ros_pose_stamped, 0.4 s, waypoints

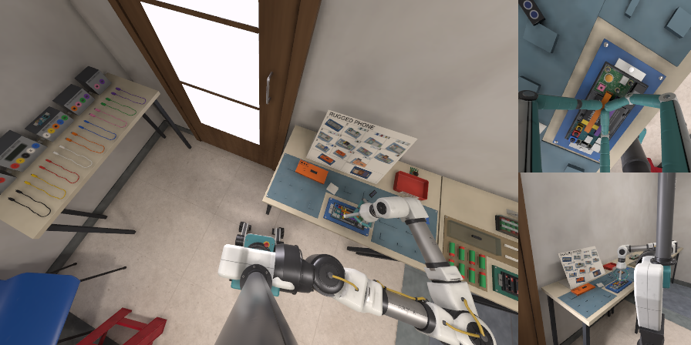R 306 -464 3, 0 2 -100, -96 27 0, 4, tips 0 -11 167, 5 4 167, -6 4 167. Base. Camera 119 -2 949, 36 6 -93, 15 -99 -1
pose: {position: {x: 0.3063, y: -0.4642, z: 0.0025}, orientation: {x: -0.603, y: 0.797, z: 0.006, w: 0.006}}
gripper: {position: 0.0041}
thumb: {thumb_x: 0.0000, thumb_y: -0.0113, thumb_z: 0.1672}
index: {index_x: 0.0055, index_y: 0.0040, index_z: 0.1669}
middle: {middle_x: -0.0059, middle_y: 0.0041, middle_z: 0.1670}
base: {forward: 0.0000, left: 0.0000, turn_left: 0.000}

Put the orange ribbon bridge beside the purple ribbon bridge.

pose: {position: {x: 0.3067, y: -0.4645, z: 0.0084}, orientation: {x: -0.603, y: 0.797, z: 0.006, w: 0.006}}
gripper: {position: 0.0159}
thumb: {thumb_x: 0.0000, thumb_y: -0.0144, thumb_z: 0.1674}
index: {index_x: 0.0123, index_y: 0.0068, index_z: 0.1671}
middle: {middle_x: -0.0121, middle_y: 0.0072, middle_z: 0.1675}
base: {forward: 0.0000, left: 0.0005, turn_left: 0.000}
